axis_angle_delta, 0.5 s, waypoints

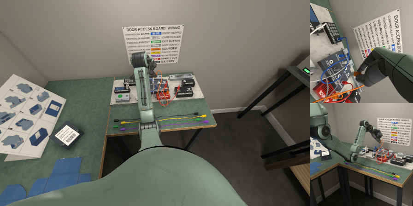R 721 169 1052, 30 -45 -84, 86 52 2, 2, tips 20 38 149, 24 65 151, 8 54 76, -14 52 67. Base. Head 14 53. Camera 102 18 1568, 58 14 -80, 23 -97 0

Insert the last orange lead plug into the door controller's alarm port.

position: 2.8 -2.0 -8.1; rotation: -0.81 -0.59 -0.03 20.0; gripper: 0.0; thumb: 0.4 2.1 -0.7; index: 0.2 -2.2 -0.8; middle: 0.0 0.0 -0.1; ring: 0.0 -0.1 0.1
base: 0.0 0.0 0.0
head: -0.1 0.0
